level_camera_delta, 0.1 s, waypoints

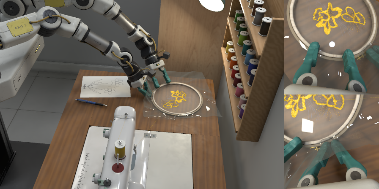R 54 898 1087, 53 84 -15, -27 0 -96, 0. L 116 892 1160, 43 70 -57, -80 0 -60, 46. Camera 917, 2 64 77, 100 -3 0

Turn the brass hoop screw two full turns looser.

R499507501500499500500 L498509500501500501499
